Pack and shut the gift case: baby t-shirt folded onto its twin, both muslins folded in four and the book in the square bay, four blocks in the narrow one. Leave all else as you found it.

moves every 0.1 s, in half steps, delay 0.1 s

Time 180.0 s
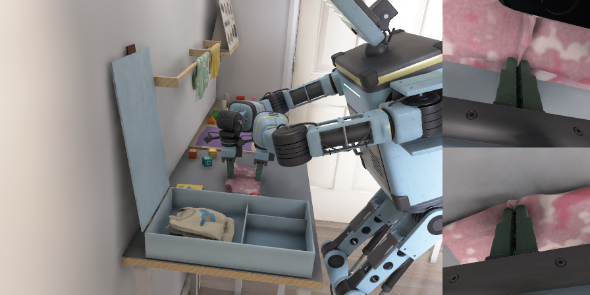C522 R516660571506600499515500599003e560608632 L541659568493600501515500599003e553595491

R500506502
hold
L500506500
hold
R500508500
hold
hold
hold
R500506502
hold
hold
hold
R500508500
hold
hold
hold
R500506502
hold
hold
R500508500
hold
hold
hold
R500506502
hold
hold
R500508500
hold
hold
hold
R500506502 L500508500
hold
L500506500
R500508500
hold
hold
hold
R500506502
hold
hold
hold
R500508500
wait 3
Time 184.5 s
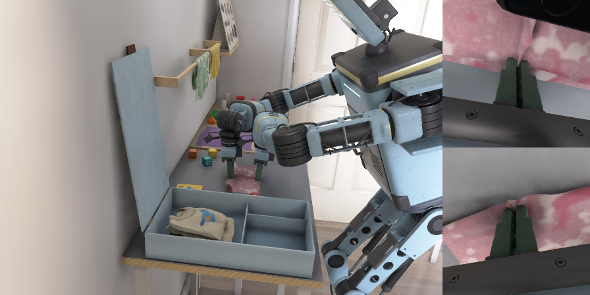C522 R516660571506600499515500599003e560608632 L541659568493600501515500599003e553595491

hold
R500496502 L500498500
R500484502 L500486500
R498468502 L500470500
R498456502 L500458500
R498448500 L500450500500500498500
R498446500500498498500 L500448500
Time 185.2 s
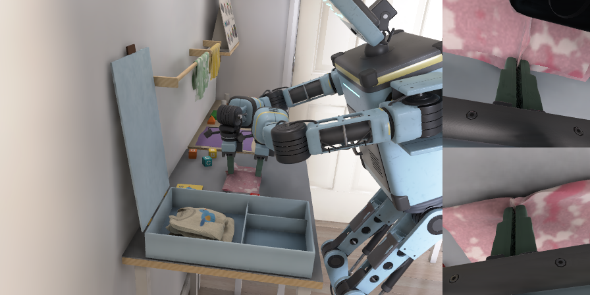C522 R516654572507600499515500599002e559605633 L541654568493600501515500599003e552592491

R500446502e487468506 L502450500
R500446502e485456510 L502448502
R502448500e485452510 L502448502
R502446500e487450510 L502446500
R504450497e489450508 L503450495
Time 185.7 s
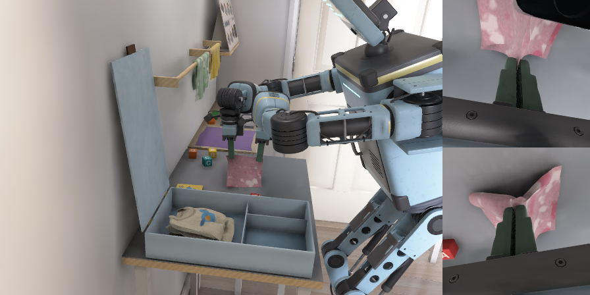C522 R516639572507600499514500599002e555595635 L541639568493600501515500599003e550584490

R505450493e488452504 L505448493500498500500
R510454488e492464499 L510452488
R514456484e491464493 L516456484
R517454475e491456491 L517456477
R520460473e492454489 L520460473
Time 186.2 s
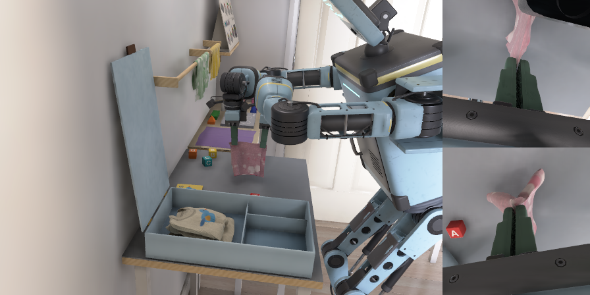C522 R518625569507600499514500599002e553583635 L544625565493600501514500599003e549577488

R522460472e494456489 L522460470
R524462472e494466485 L522462472
R526470470 L526468468
R527472466 L527470466
R529474463e496474476 L529476463e503474467
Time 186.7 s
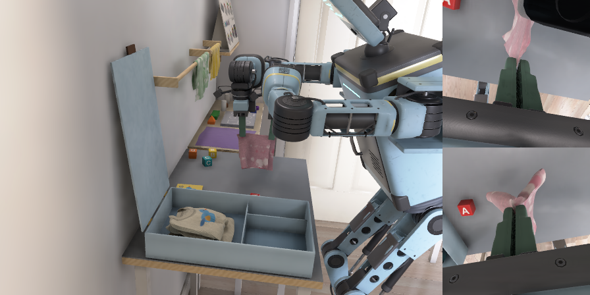C522 R525614560507600499514500599002e550572630 L551614556493600501514500599003e550572479

R531480463e496464476 L531480463e507462463
R531482465e496472476 L531480463e507468465
R529484465500500500500 L530484467500500498500
R522490474 L522488474
R514492484 L512492484
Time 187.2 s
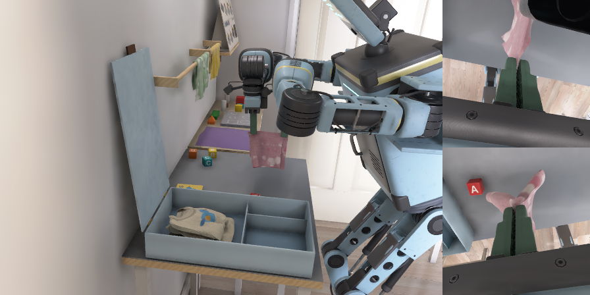C522 R533609551507600499514500599002e550567625 L558609547493600501514500599003e551566471

R505496493 L505496493
hold
hold
hold
hold
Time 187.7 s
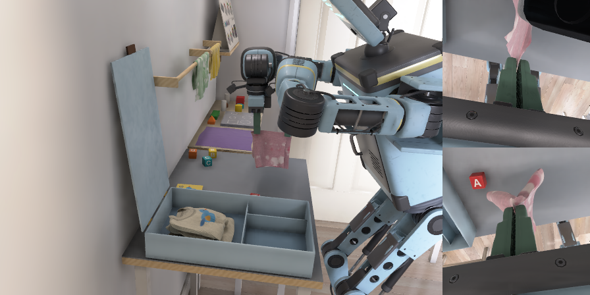C522 R534608549507600499514500599002e550566623 L560608545494600501514500599003e552565469

hold
hold
hold
hold
hold
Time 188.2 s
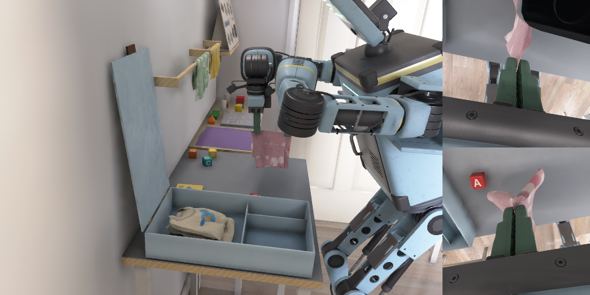C522 R534608549507600499514500599002e550566623 L560608545494600501514500599003e552565469

hold
hold
hold
R501500504 L501500504 B500501501
R500500514500502500500 L502500512500502500500 B500503504
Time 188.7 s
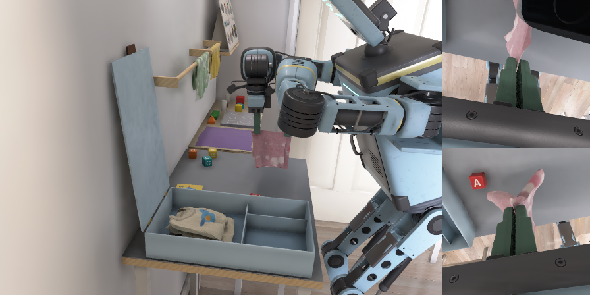C522 R534608549507600499514500599002e549566623 L560608545494600501514500599003e552565469

R502500526500504500500 L501500522500504500500 B501506508
R501500538500506500500 L501500532500506500500 B501508513
R502500546500506500500 L501500540500506500500 B501511516
R502500552500508500500 L502500548500506500500 B501513518
R504500556502508500500 L504500550502508500500 B501513519
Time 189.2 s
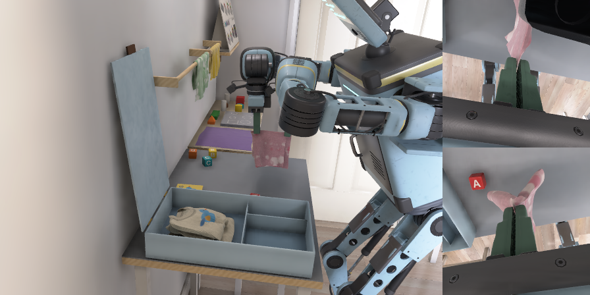C522 R534608550507600498514501599002e547567624 L560608546494600500514500599003e553565470

R503500556502506498500 L503500548502508500500 B501513520
R502500552500506498500 L502500546500508500500 B502512518
R503500544500506500500 L501500540500506500500 B501511515
R502500534500506500500 L502502530500504500500 B501508512
R501500522 L503500518 B501505508
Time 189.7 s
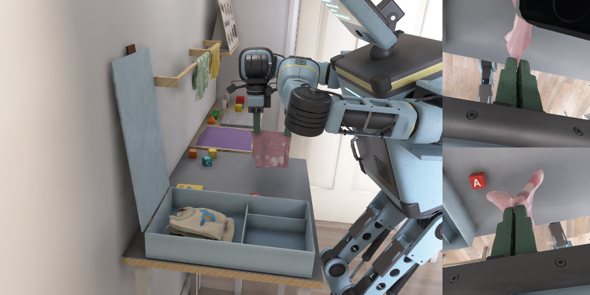C522 R534608549507600499514500599002e544568624 L560608545494600501514500599003e556564469

R500500510 L500500508
hold
hold
R500500500
L500500500
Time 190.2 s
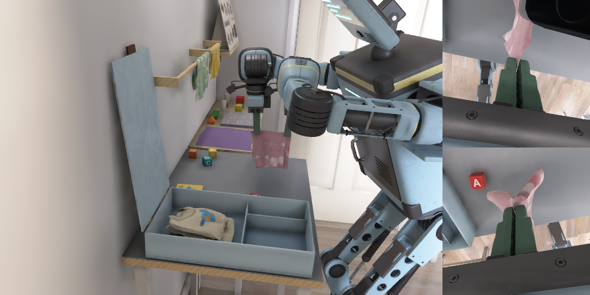C522 R534608549508600499514500599002e544568624 L560608545494600501514500599003e556564469

hold
hold
hold
hold
B501504500
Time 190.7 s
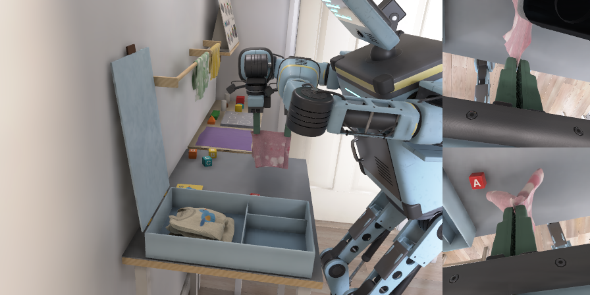C522 R534608549508600499514500599002e544568624 L560608545494600501514500599003e556564469

B502510500
B504515500
B505520501
B506525501
B507528500
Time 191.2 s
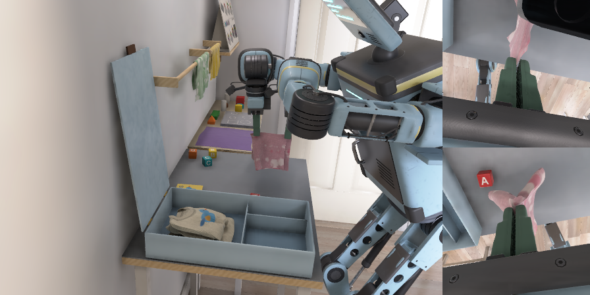C522 R533608541508600499514500599002e543568614 L559608538494600501514500599003e556564459

B508531500
B508534501
B508535501
B509535501
B509535501
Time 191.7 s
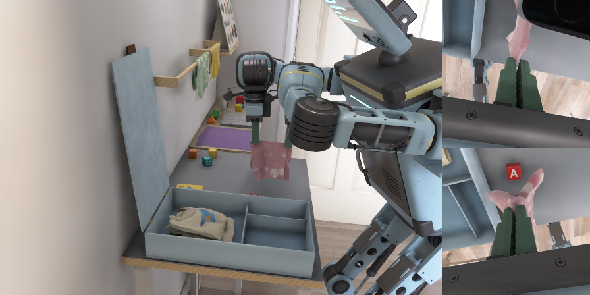C522 R531608522508600499513500599002e540568595 L557608519494600501513500599003e553564440

B508534500
B508531500
B507528501
B506525501
B505521500
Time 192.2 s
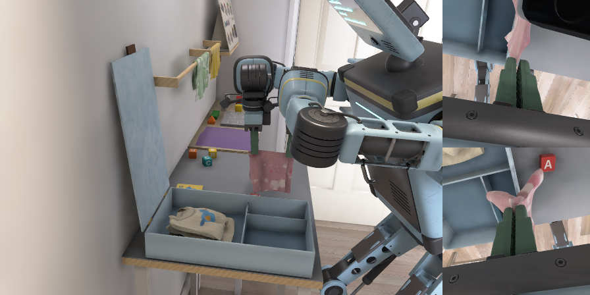C522 R529608504508600499513500599002e538568578 L555608500494600501513500599003e552564423

B504516500
B503511500
hold
hold
hold
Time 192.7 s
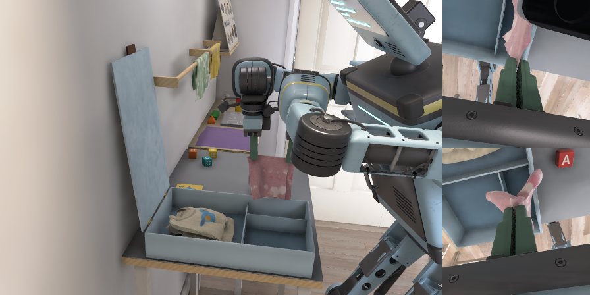C522 R528608497508600499513500599002e538568572 L554608494494600501513500599003e551564417

hold
hold
hold
hold
hold
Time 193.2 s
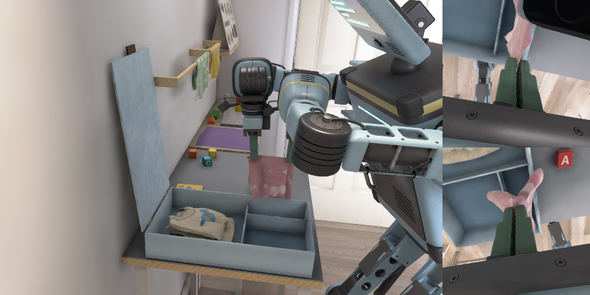C522 R528608498508600499513500599002e538568573 L554608494494600501513500599003e551564418

hold
hold
hold
hold
hold
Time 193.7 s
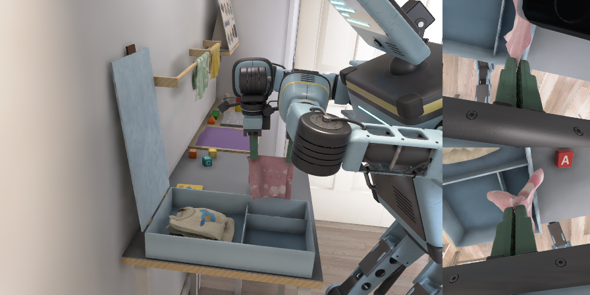C522 R528608498508600499513500599002e538568573 L554608494494600501513500599003e551564418

hold
hold
hold
hold
hold
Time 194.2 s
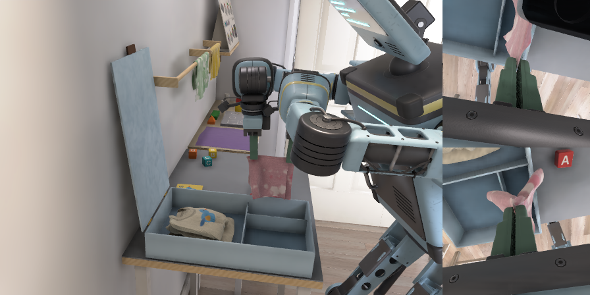C522 R528608498508600499513500599002e538568573 L554608494494600501513500599003e551564418

hold
hold
hold
hold
hold
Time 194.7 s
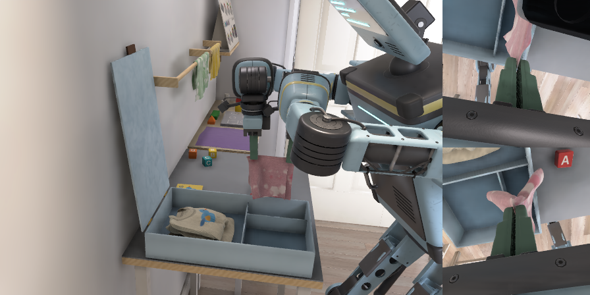C522 R528608498508600499513500599002e538568573 L554608494494600501513500599003e551564418

hold
hold
hold
hold
hold
